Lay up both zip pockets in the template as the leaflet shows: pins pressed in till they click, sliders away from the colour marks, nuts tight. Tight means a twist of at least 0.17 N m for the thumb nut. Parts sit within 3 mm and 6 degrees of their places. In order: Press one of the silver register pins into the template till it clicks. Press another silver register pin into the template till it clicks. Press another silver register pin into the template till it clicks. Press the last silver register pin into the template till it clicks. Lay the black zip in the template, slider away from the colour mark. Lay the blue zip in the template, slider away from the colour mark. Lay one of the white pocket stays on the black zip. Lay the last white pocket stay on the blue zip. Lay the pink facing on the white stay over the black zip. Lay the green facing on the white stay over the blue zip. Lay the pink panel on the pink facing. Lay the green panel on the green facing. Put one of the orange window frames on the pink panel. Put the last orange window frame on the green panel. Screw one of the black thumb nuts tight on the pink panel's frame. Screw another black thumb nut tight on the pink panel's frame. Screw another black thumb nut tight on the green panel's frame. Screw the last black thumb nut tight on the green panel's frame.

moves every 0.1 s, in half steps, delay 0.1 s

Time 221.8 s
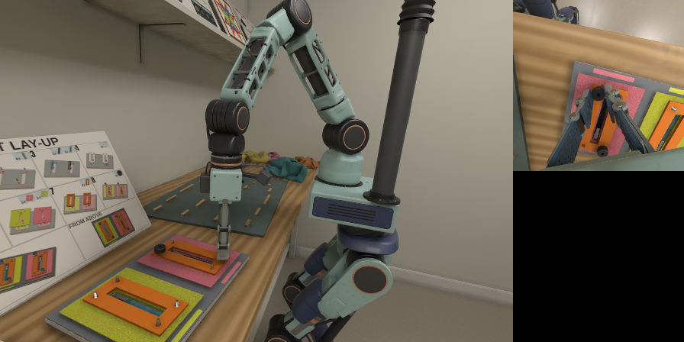C514 R486575380500600500504500400023e517445435

R500502500502608499500
R500502500502608499500
R500502500500608500500
R500502500500610500500
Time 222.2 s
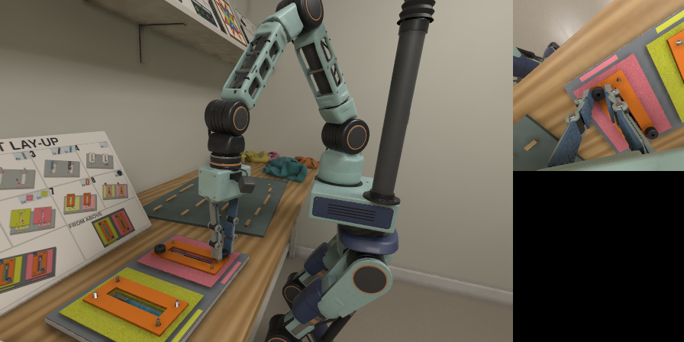C514 R486575380500600500429500430023e522443428

R499504498501608497500
R499504498499608498500
R499504498500608500500
R499504498500608500500
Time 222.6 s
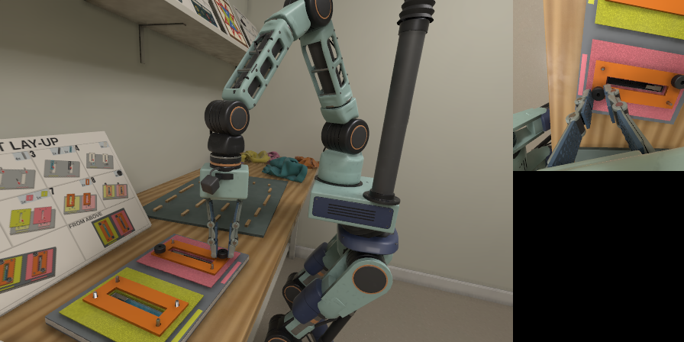C514 R486575380500600500400500505023e526442423

R499504498500608500500
R499504498500608500500
R499504498502610499500
R499504498500610500500
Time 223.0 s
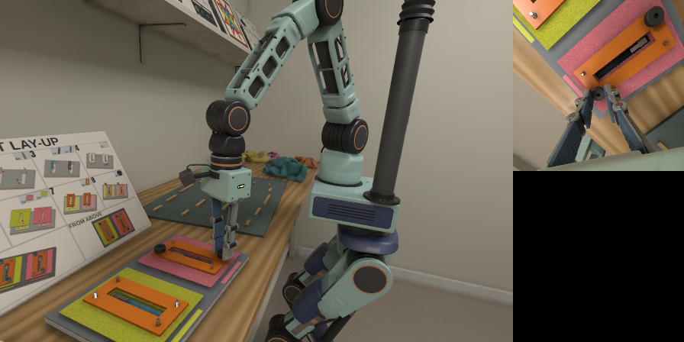C514 R486575379500600500437500578023e531441418

R499504498500608500500e524504471
R499504498500608500500
R499504498500608500500
R499504498500608500500
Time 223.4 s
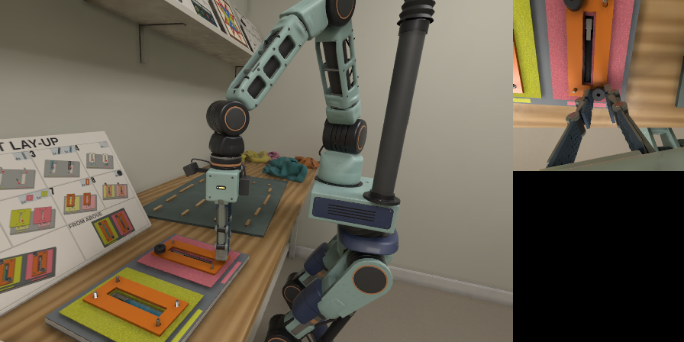C514 R486575379500600500515500599023e536442413

R499504498500608500500
R499504498500608500500
R499504498500608500500
R499504498500608500500
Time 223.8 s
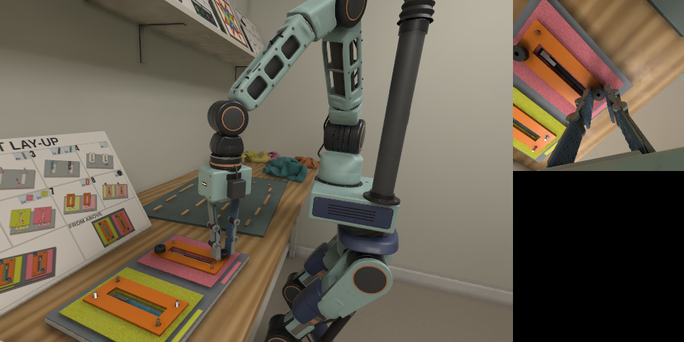C514 R486575379500600499583500555023e540443408

R499506498502608499500
R499506498502608499500e525516462
R500506500501608502500
R500506500501610502500
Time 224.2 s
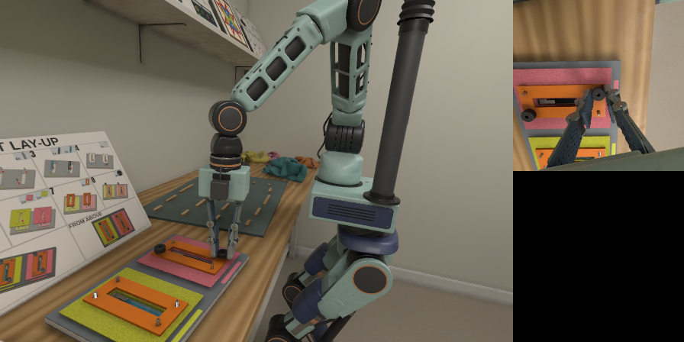C514 R486575379500600500597500476023e545445401

R500506500500608500500
R500506500502600499515
R499506498502562499513
hold
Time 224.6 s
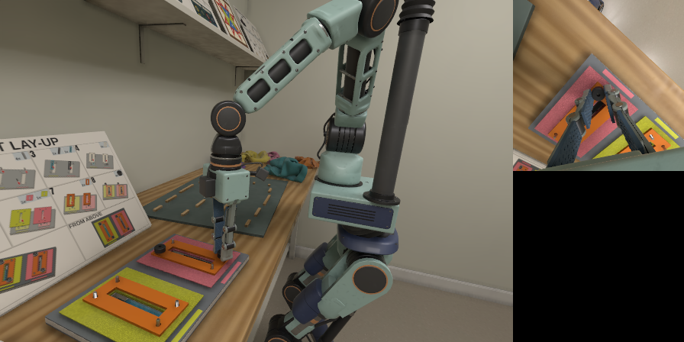C514 R486575379500600500554500416025e550449395

R501502502
hold
hold
hold
hold
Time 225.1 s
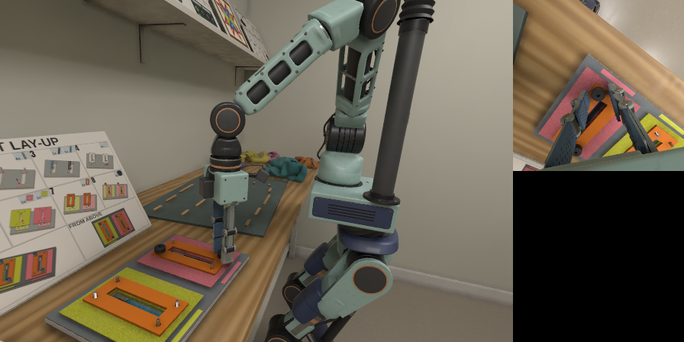C514 R486576379500600500551500414036e551449394

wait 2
R500500500500454500500
R500500500500408500500
R498500501500394500500
R500500500500392500500
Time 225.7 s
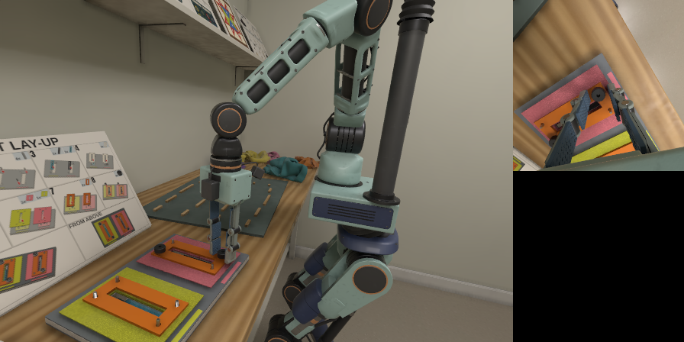C514 R486576379500600500583500445036e548448396

R500498500499392498500
R500498500499392498500e479490526
R500500500500392500500
R502500499500392500500
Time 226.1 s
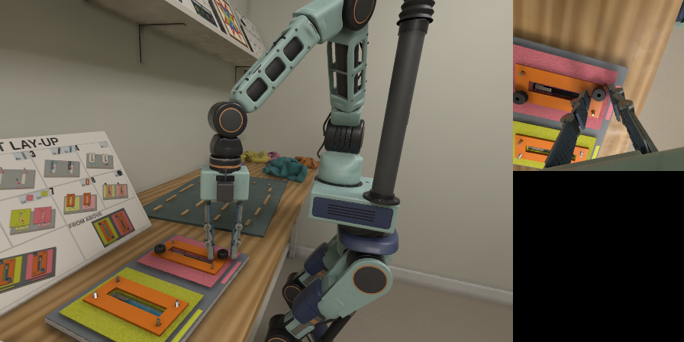C514 R486576379500600500597500524036e543445403

R500500500500390500500
R500500500500390500500
R500500500499392498500
R500500500499392498500
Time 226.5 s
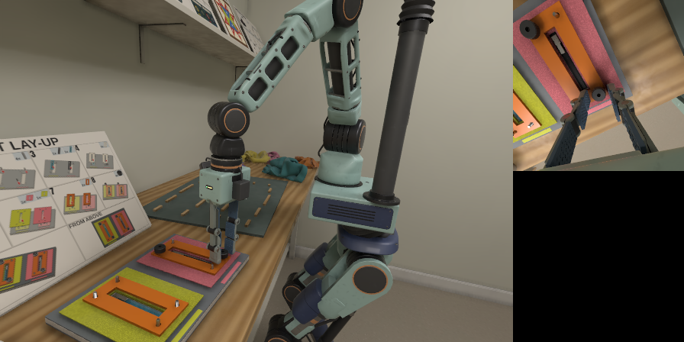C514 R486576379500600500547500588036e539443409

R500500500500394500500
R500498500500392500500
R500498500500392500500
R500500500500394500500e484498520
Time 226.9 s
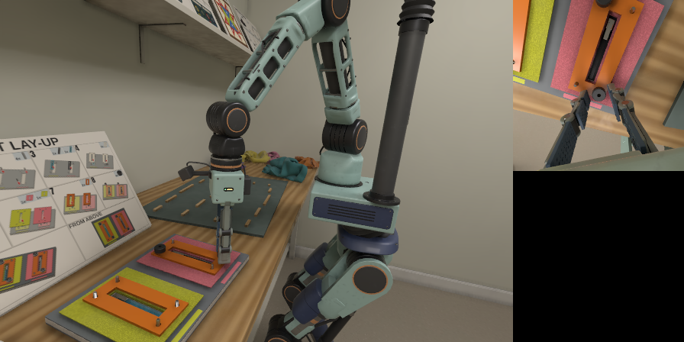C514 R486576379500600500467500594036e534442415

R501500502500390500500
R500500500500392500500
R500500500500392500500
R500500500500392500500
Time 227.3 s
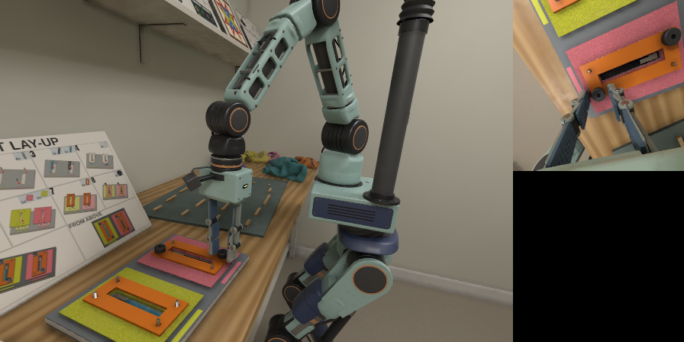C514 R486576379500600500408500539036e530442420

R500500500500392500500
R500500500500392500500e482502521
R500500500500392500500
R500500500500392500500
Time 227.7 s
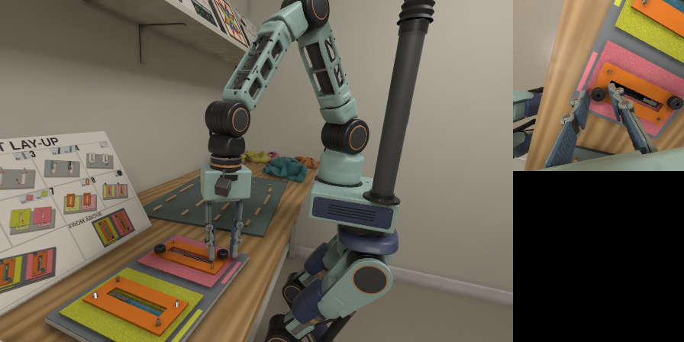C514 R486576379500600500409500458036e525442425

R498500501500392500500
R500500500500394500500
R500500500498392501500e482506523
R501500502498394501500
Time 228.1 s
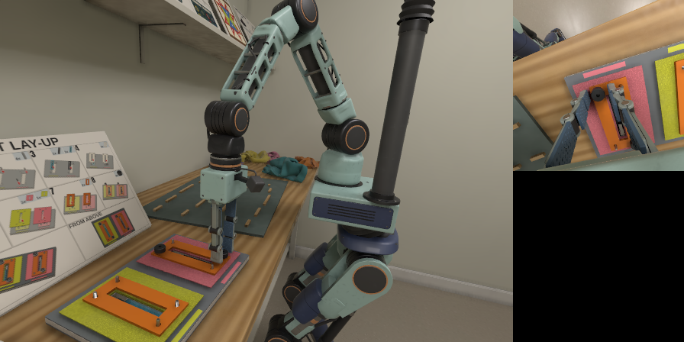C514 R486576379500600500470500405036e520444430

R501500502501392502500
R500500500501392502500
R499498498500394500500
R500498500500400500500
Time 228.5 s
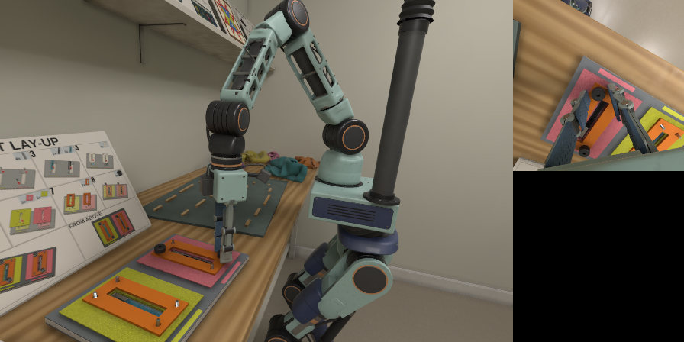C514 R486576380500600500550500413036e515446436

R498500501498438501500
hold
R502500499500498500500
R502500499500500500482
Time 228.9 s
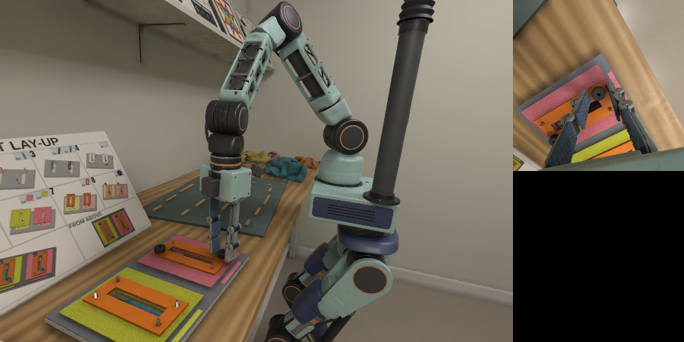C514 R486576380500600500579500438036e512448440

R500500500
hold
hold
hold
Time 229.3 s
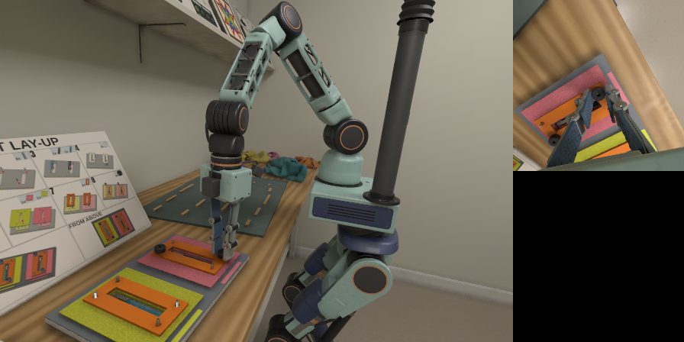C514 R486576380500600500579500439023e512448440

hold
R500500500500500500494
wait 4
R500500500502548499500
R500500500501594497500
R500500500499606498500
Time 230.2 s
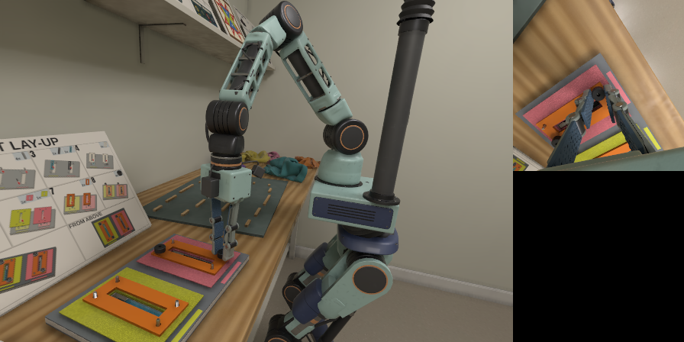C514 R486576380500600500569500428023e513447439

R500502500500608500500
R500502500500608500500
R500502500502608499500
R500502500501606497500e525492468
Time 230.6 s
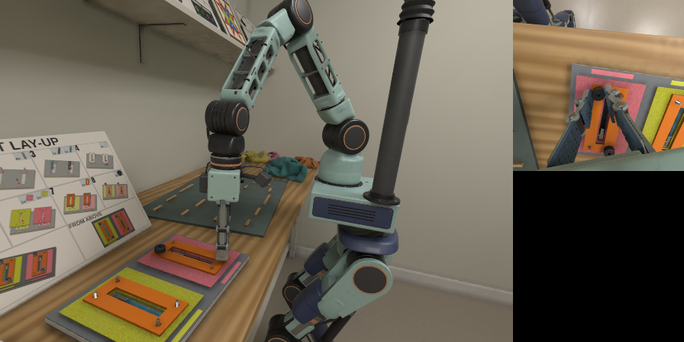C514 R486576380500600500493500400023e518444433

R500502500499608498500
R500502500500610500500
R500502500502606499500
R499502498502606499500
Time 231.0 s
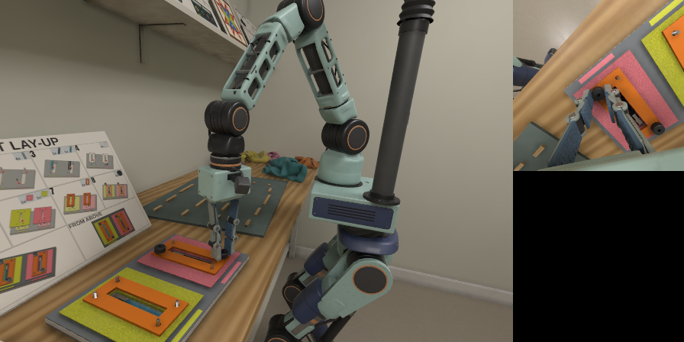C514 R486576380500600499421500438023e523442427

R499502498502608499500
R499504498500608500500
R499504498500608500500
R499504498500608500500
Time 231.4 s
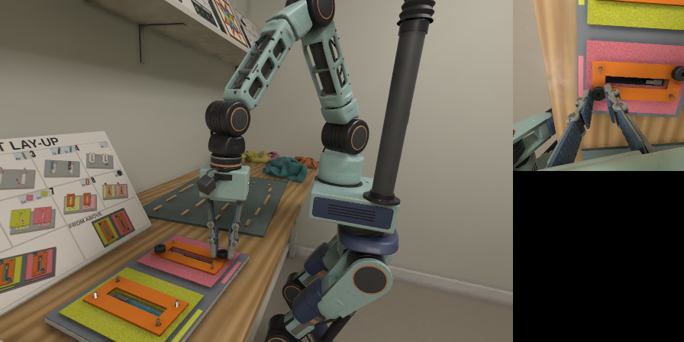C514 R486576379500600500401500516023e528442422

R499504498500608500500
R499504498500608500500
R499504498500608500500
R499504498499608498500
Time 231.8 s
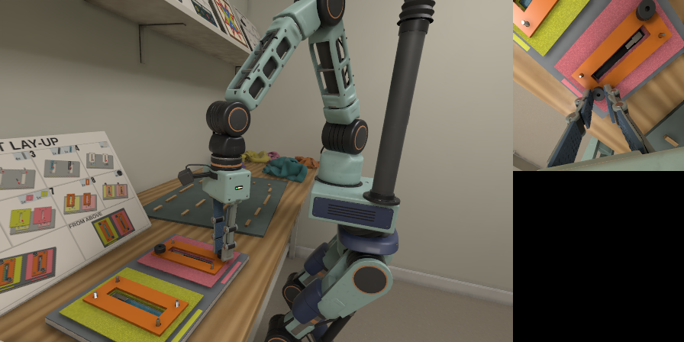C514 R486576379500600500446500584023e532442417

R499504498500608500500e521504470
R499504498500608500500
R499504498500608500500
R499504498500608500500
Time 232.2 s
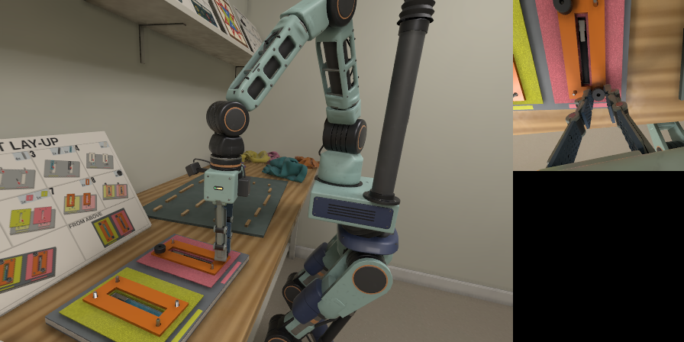C514 R486575379500600500525500597023e537442411

R499504498501608502500
R500504500501608502500
R500504500500610500500
R500504500500608500500
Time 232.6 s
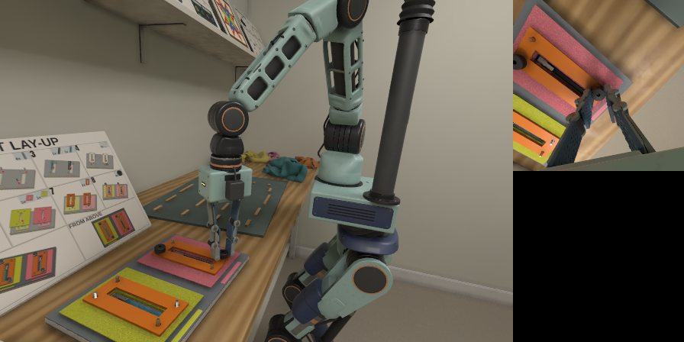C514 R486575379500600500588500547023e541444406

R500504500500608500500e526516464
R500506500500608500500
R500506500503608501500
R500506500502608499500
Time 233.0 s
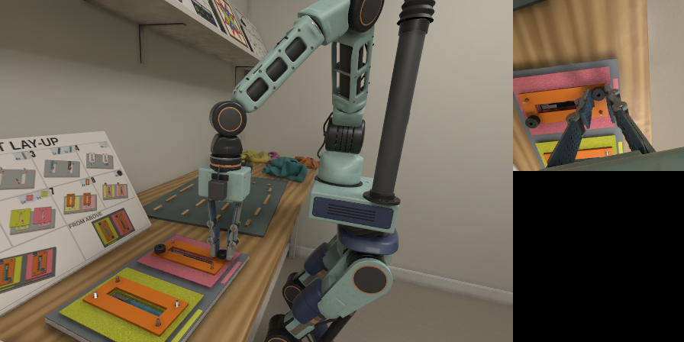C514 R486575379500600499594499466023e546446399

R500506500502602499514
R500506500501562502513
R500504500
hold
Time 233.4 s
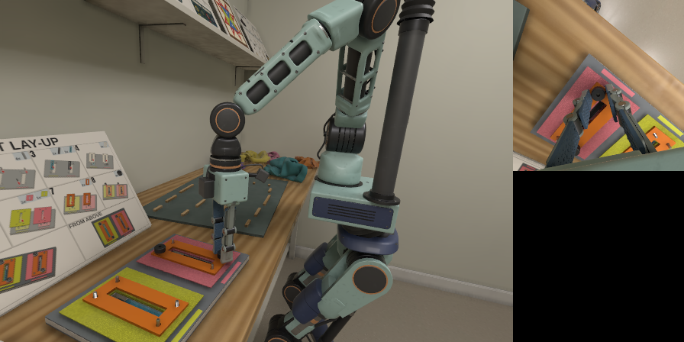C514 R486576379500600500552500414034e551449393

hold
hold
hold
hold
R500500500501454497500
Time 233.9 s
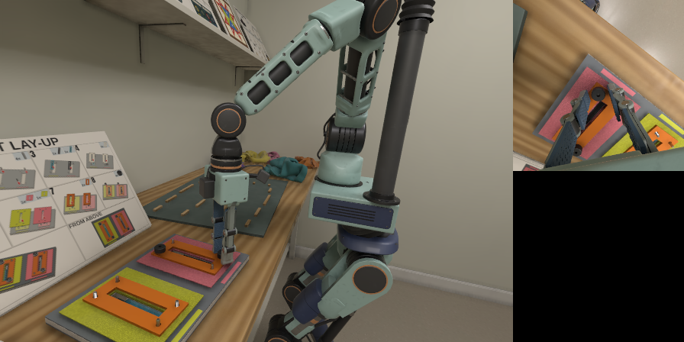C514 R486576379499600500551500414036e551449393

R500500500501408497500
R500500500500394500500
R500500500498392501500
R500500500500390500500
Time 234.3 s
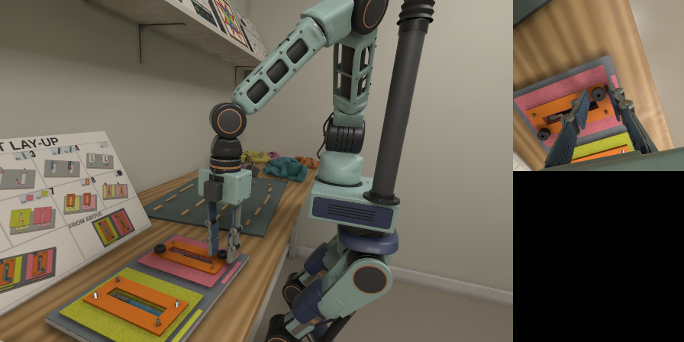C514 R486576379500600500593500463036e547447398

R500500500500392500500
R502500499500392500500
R500498500500394500500
R500500500499392498500e480494523
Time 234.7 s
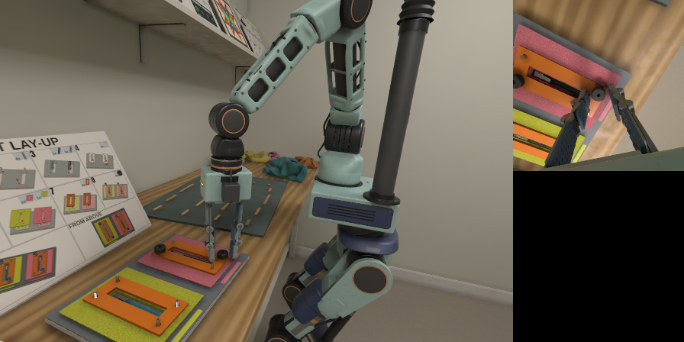C514 R486576379499600500590500544036e542444405

R498500501499392498500
R500500500500392500500
R500498500500392500500
R500500500500394500500
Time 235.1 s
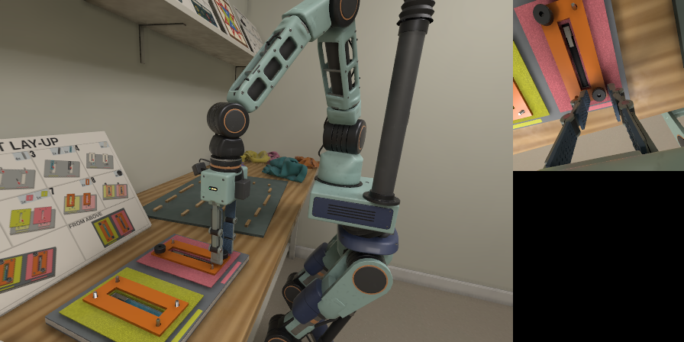C514 R486576379500600500527500596036e537443410

R500500500500392500500
R501500502500392500500
R500500500500394500500
R500500500500392500500
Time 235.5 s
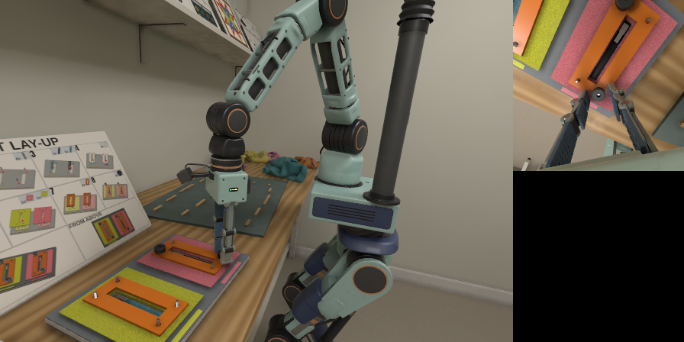C514 R486576379500600500448500585036e533442416

R500500500500392500500
R500498500500392500500e483500518
R500500500500394500500
R500500500500392500500
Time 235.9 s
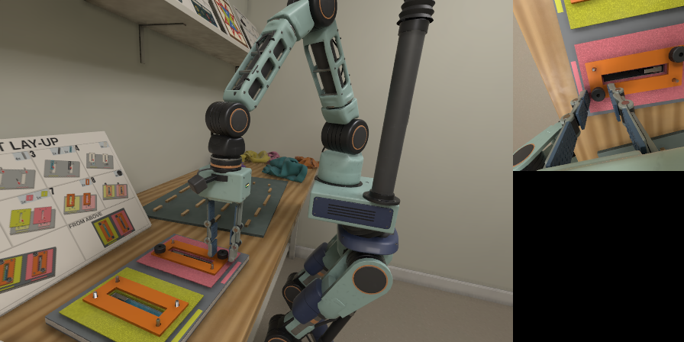C514 R486576379500600500402500519036e528442421

R501500502500392500500
R500500500500394500500
R500500500500392500500
R500500500500392500500
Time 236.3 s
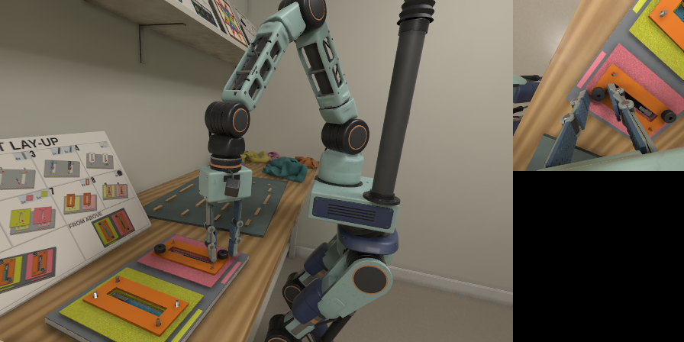C514 R486576379500600500420500440036e524443426

R500500500498392501500e482506523
R500498500498392501500
R500498500501392502500
R500500500501394502500
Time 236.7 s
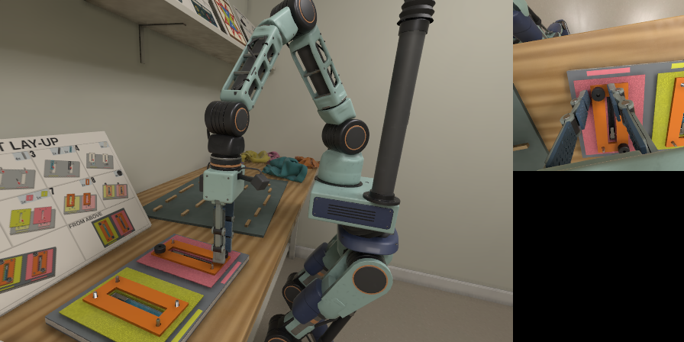C514 R486576380500600500490500400036e519444432

R500500500500392500500
R500500500500392500500
R500500500498400501500
R500500500498438501500
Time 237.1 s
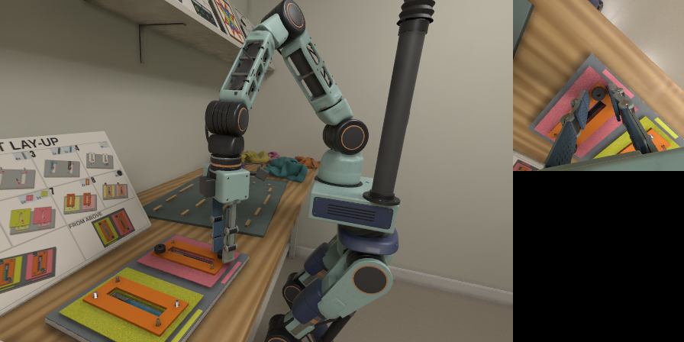C514 R486576379500600500567500425036e513447438

R499500503500480500500
R500500500
R499500498500502500482
hold
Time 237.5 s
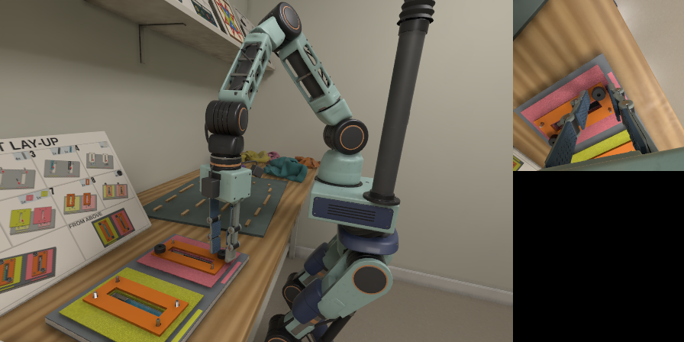C514 R486576380500600500579500439036e511448440

R500500500
hold
hold
R500500500500500500494
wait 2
R500502500500546500500
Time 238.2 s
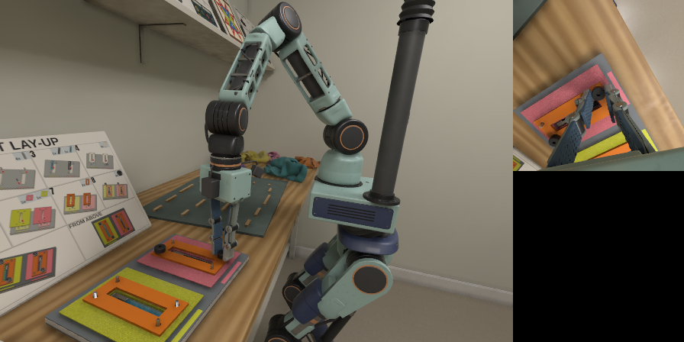C514 R486576380500600500579500438023e511448440

R500502500500592500500
R500502500499608498500
R502502499499608498500e529486467
R502502499501608497500
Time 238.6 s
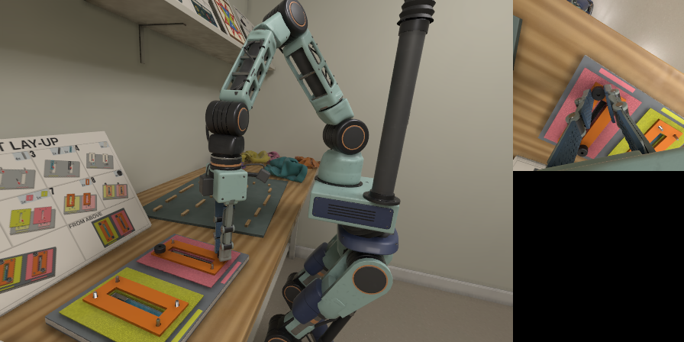C514 R486576380500600500534500406023e515446436

R502502499502608499500
R502502499502608499500
R502504499502608499500
R502504499499608498500
